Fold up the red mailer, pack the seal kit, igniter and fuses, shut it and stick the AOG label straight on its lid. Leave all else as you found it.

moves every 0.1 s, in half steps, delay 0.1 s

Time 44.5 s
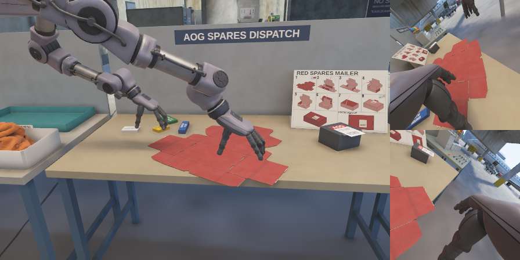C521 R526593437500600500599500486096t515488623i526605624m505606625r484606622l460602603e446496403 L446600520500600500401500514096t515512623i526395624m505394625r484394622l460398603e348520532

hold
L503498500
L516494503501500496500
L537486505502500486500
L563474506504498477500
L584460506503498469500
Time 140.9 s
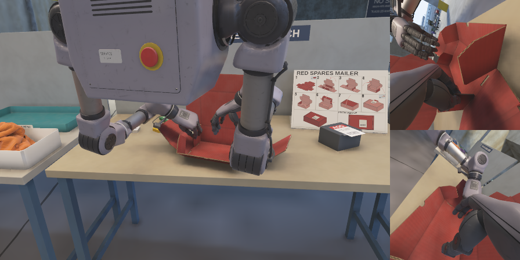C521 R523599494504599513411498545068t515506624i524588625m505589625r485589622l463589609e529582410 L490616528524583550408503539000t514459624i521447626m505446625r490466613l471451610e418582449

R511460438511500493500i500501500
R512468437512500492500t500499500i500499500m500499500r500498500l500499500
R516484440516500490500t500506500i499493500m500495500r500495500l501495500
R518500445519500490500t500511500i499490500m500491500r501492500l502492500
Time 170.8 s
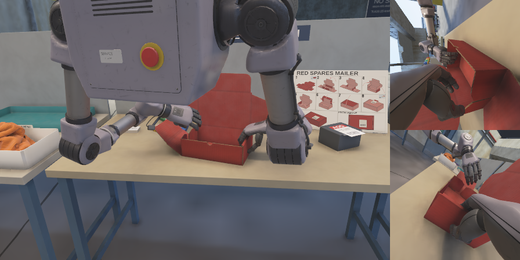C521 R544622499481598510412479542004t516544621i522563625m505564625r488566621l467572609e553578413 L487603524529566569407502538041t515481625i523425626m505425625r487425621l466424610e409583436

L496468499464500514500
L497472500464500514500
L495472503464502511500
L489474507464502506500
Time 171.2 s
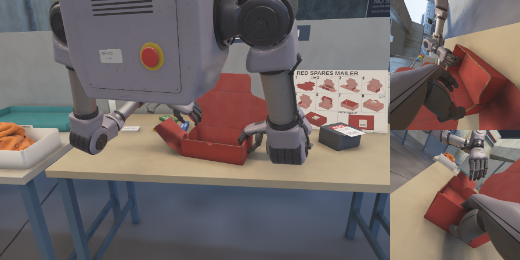C521 R544622499481598510412479542004t516544621i522563625m505564625r488566621l467572609e553578413 L487597523522584550407502537045t515483625i523423626m505423625r487423621l466423609e411581449

L480476512462504502500
L472476518462504499500
L462476523462504499500
L454480526462504499500
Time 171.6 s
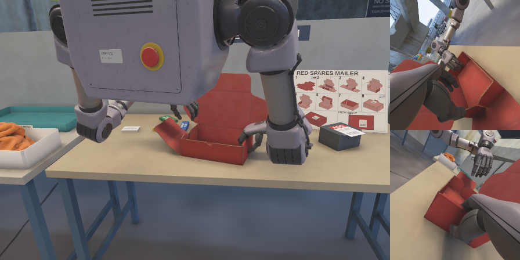C521 R544622499481598510412479542004t516544621i522563625m505564625r488566621l467572609e553578413 L481592525522595521408513538045t515483625i523423626m505423625r487423621l466422609e411575465

L449482530463504497500
L443488530463504497500
L439492532466504500500
Rt503513495r500499500l499499500 L424500537477504499500
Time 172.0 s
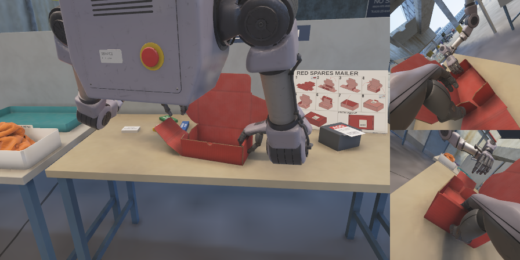C521 R544622499481598510412479542004t516544621i522563625m505564625r488566621l467572609e553578413 L470589530524597494410525536045t515483625i523423626m505423625r487423621l466422609e407568477

L408508540490502497500
L396516543
L398522542500500497500
L414538537500500497500
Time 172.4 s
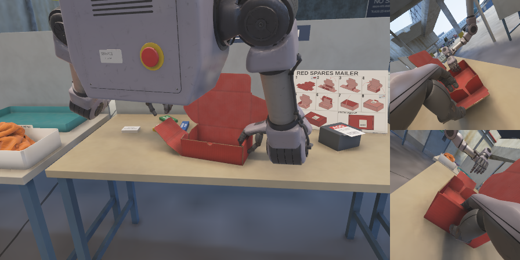C521 R544622499481598510412479542004t517544621i522563625m505564625r488566622l467572609e553578413 L450591539527596489411529535045t515483625i523423626m505423625r487423621l466422609e399561482

L433558527500500497500
L463576513
L489580504500500500500
L503564497
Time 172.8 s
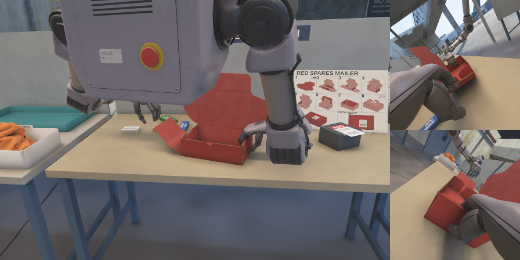C521 R544622499481598510412479542004t517544621i522563625m505564625r488566622l467572609e553578413 L441603543529595489412531535045t515483625i523423626m505423625r487423621l466422609e398559484

L501536498
L500514500
hold
hold
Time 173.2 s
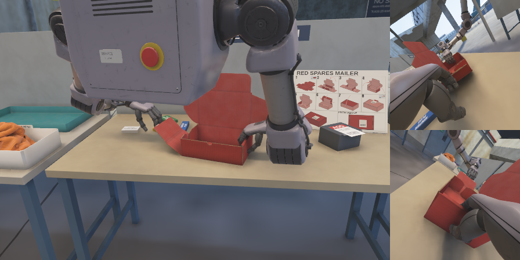C521 R544622499481598510412479542004t517545621i522563625m505564625r488566622l467572609e553578413 L442610543529595488412531535045t515483625i523423626m505423625r487423621l466422609e401560484

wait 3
L496500499
hold
L496500499
hold
